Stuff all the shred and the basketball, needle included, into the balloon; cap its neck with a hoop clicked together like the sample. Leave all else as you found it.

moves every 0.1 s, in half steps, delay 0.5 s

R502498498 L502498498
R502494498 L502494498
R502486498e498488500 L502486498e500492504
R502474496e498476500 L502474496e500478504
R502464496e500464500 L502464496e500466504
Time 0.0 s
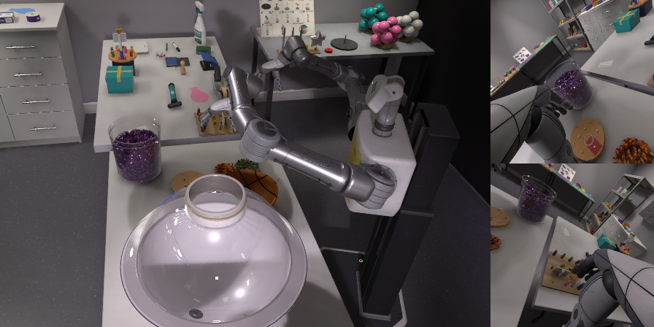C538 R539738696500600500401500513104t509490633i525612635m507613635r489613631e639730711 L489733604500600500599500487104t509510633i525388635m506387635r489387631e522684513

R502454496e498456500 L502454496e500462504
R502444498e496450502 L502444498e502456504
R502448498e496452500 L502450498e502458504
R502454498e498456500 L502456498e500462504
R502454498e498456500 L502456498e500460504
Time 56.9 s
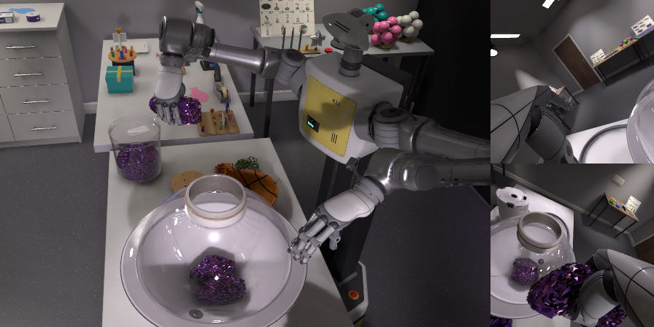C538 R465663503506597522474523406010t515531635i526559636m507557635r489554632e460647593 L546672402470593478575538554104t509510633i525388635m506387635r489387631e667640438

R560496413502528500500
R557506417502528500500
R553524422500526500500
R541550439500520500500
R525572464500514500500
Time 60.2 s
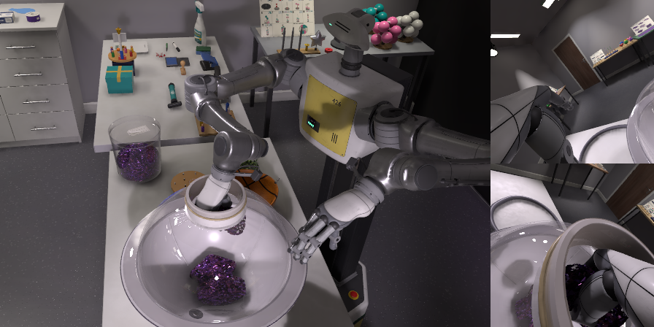C538 R494714457518596519432526432011t515531635i525559636m507557635r489554632e476667552 L546672402469593478575538554104t509510633i525388635m506387635r489387631e667639438

Rt500500501i500501500
Rt500503500
Rt500503500
hold
hold
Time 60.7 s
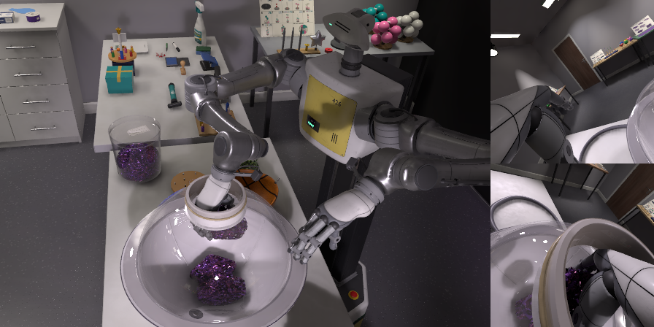C538 R494714457518596519432526432087t510498633i524604634m507600635r488599632e476667552 L546672402469593478575538554104t509510633i525388635m506387635r489387631e667639438

hold
hold
R500476504t500501500i500497500m500499500r500499500
R500456504t501505500i500494500m500495500r500495500
R502444502t501508500i500491500m500492500r500492500
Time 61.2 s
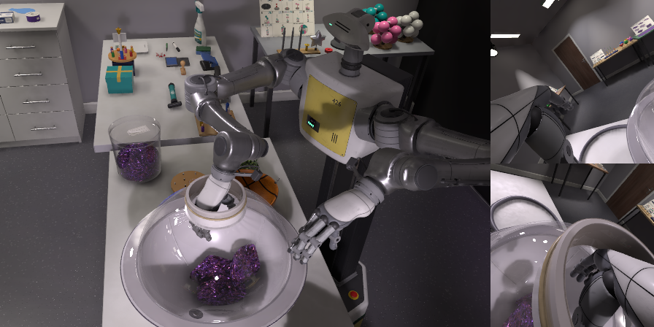C538 R494714457518596519432526432084t511501634i525602635m507601635r488602631e476667552 L546672402469593478575538554104t509510633i525388635m506387635r489387631e667639438

R502438502t501506500m500490500r500490500
R498418502t501505500i500493500m500495500r500496500
R496398502t501505500m500497500r500496500
R498390504t500503500e519434492
R497388506t500510500i500494500m500497500e521430494
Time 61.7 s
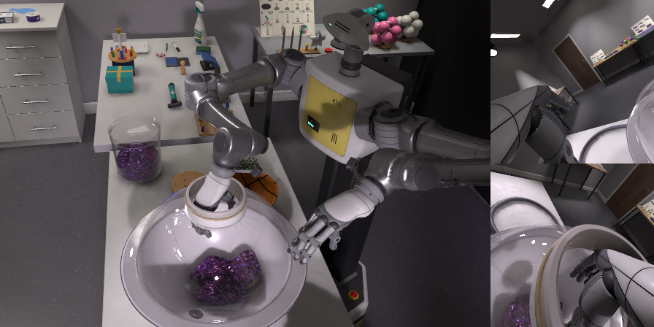C538 R494709457518596519432526431078t511504634i525597635m507599635r489598631e476663551 L546672402469593478575538554104t509510633i525388635m506387635r489387631e667639438

R492392519500508502500t501516499i500490500m500495500
R483406539500516502500t500500501i500501500m500501500
R469438562498524502500t499495500m500502500
R455474580498532504500e467470559
R450498588500538504500e466464573
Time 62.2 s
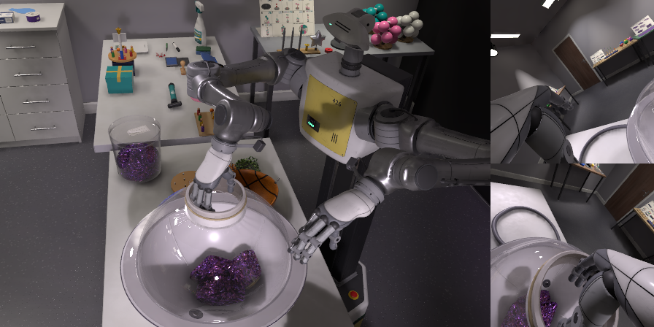C538 R494686457518596519432526432061t512512634i525589635m507589635r489590631e479648551 L546672402469593478575538554104t509510633i525388635m506387635r489387631e667639438

R450508590502538504500e471456578
R452510590502538504500t500499500e474468574
R454512588500538504500e474482572
R454512588500538502500e482474573
R450514590500538502500e484478573
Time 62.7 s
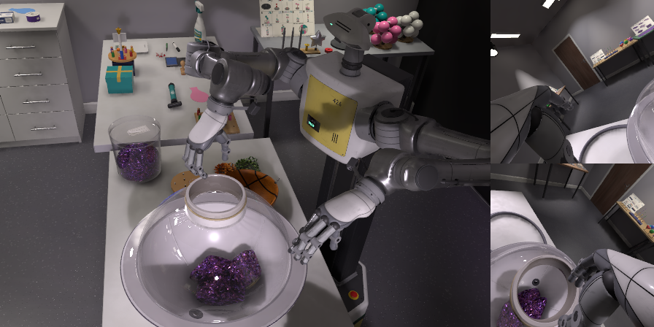C538 R487670470519597513419523446058t513514634i525589635m507588635r489589631e473638564 L546672402469593478575538554104t509510633i525388635m506387635r489387631e667639438

R450514592502538504500e484490569
R452518590502536504500e490486567
R452520590502536502500e496478570
R452522592500538502500e494488570
R452526594500538502500
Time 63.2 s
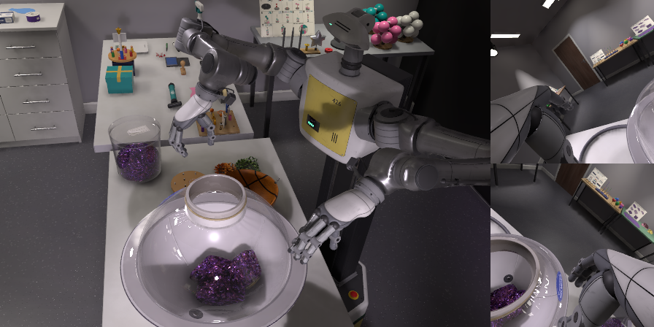C538 R475673492520598506405520477059t512513634i525589635m507588635r489589631e467630585 L546672401469593478575538554104t509510633i525388635m506387635r489387631e667639438

R452530594500538502500
R452532594502538502500
R452534594502538500500
R452538594500536500500
R454540594500536500500
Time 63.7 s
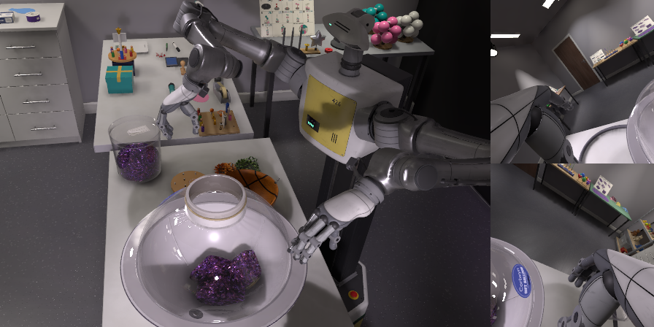C538 R462678515518598498402518510059t512513634i525589635m507588635r489589631e465627605 L546672402469593478575538554104t509510633i525388635m506387635r489387631e667639438

R454542592500534500500e503518562
R456546593500534500500
R456546591500534500500
R456548591500534500500
R456550589500534500500
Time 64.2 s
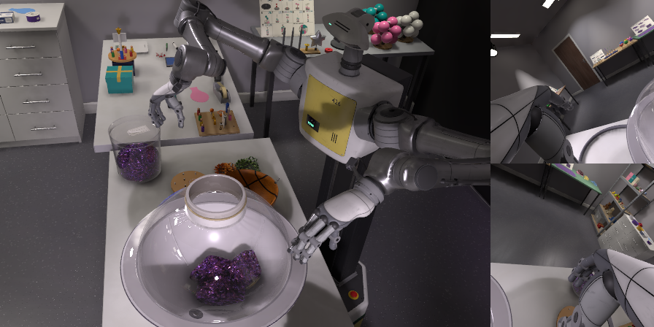C538 R449688539515598492411517542059t512513634i525589635m507588635r489589631e463633624 L546672402469593478575538554104t509510633i525388635m506387635r489387631e667639438

R456550589500534500500
R456548589500532500500
R456548591500532500500e512516543
R456550589500534500500
R458548587498534500500
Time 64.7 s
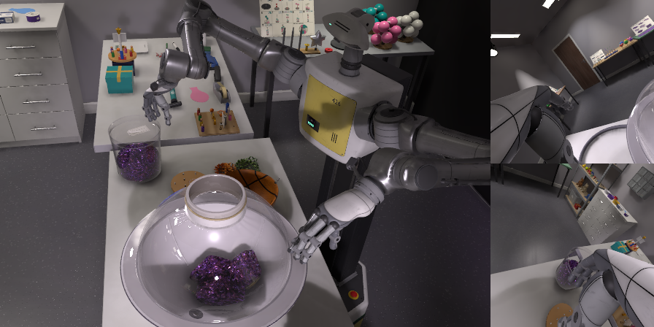C538 R437700562513598487429518568059t512513634i525589635m507588635r489589631e466639641 L546672402469593478575538554104t509510633i525388635m506387635r489387631e667640438

R458548589500534500500
R456548591500534500500
R456550589500532500500
R458548587500532500500
R463544579500530500500
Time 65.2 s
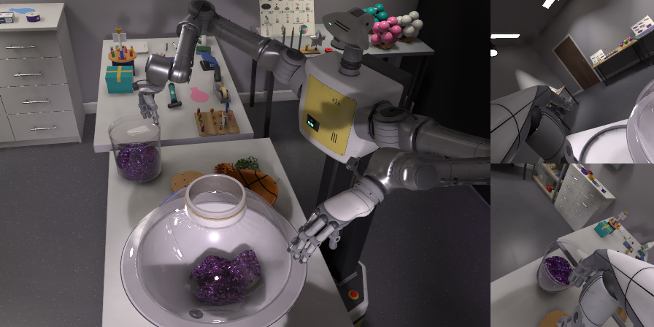C538 R425714585509598483452519586059t512513634i525589635m507588635r489589631e469644653 L546671402469593478575538554104t509510633i525388635m506387635r489387631e667639438

R466538571500528502500
R475526552500520502500
R487516533500512502500
R497506514
R502500504500502500500
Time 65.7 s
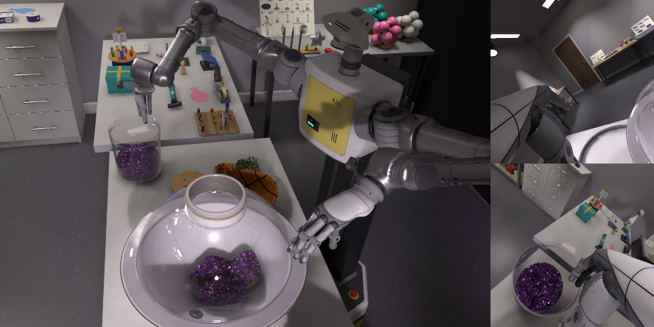C538 R413727608505598480480520596059t512513634i525589635m507588635r489589631e471649660 L546671402469593478575538554104t509510633i525388635m506387635r489387631e667639438

hold
hold
hold
hold
R502498498
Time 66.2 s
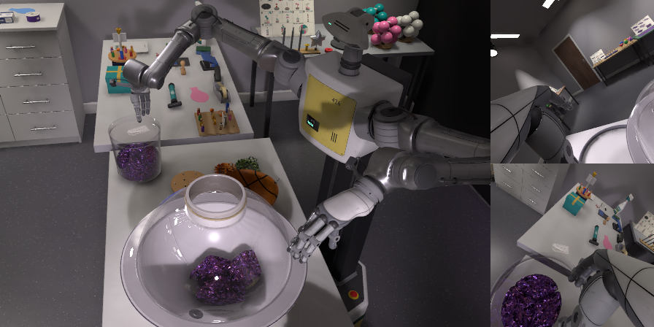C538 R408732618502598479493521598059t512513634i525589635m507588635r489589631e472651661 L546671402469593478575538554104t509510633i525388635m506387635r489387631e667639438

hold
hold
R502500500
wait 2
R485508491489500511500t499497500i500503500m500504500r500503500
R466518479478500522500t499493500i500507500m500507500r500507500
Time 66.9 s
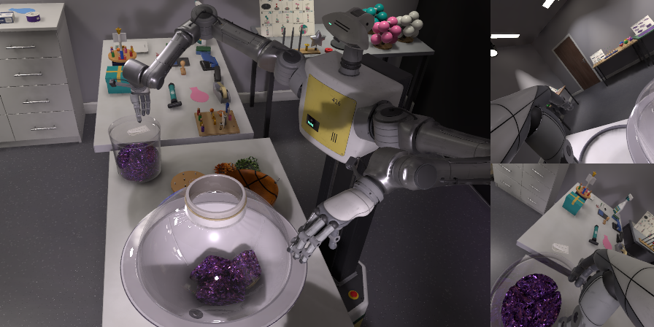C538 R408732617502598479493521598059t512513634i525589635m507588635r489589631e472651661 L546671402469593478575538554104t509510633i525388635m506387635r489387631e667639438

R458524474472502528500t498491500i500509500m500510500r500510500
R458530474472502528500m500507500r500507500
R466548479476500524500
R473568484480500520500
R485582491e487536489
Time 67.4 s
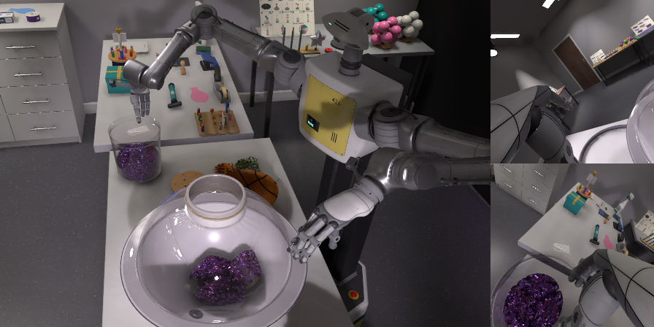C538 R406734615497597475492525596063t512512634i525591635m507590635r489591631e472652662 L546672402469593478575538554104t509510633i525388635m506387635r489387631e667639438

R496590498495500506500e482534478
R500592500e482542478
R504594502e482546476
R504592502e482550474
R502594502
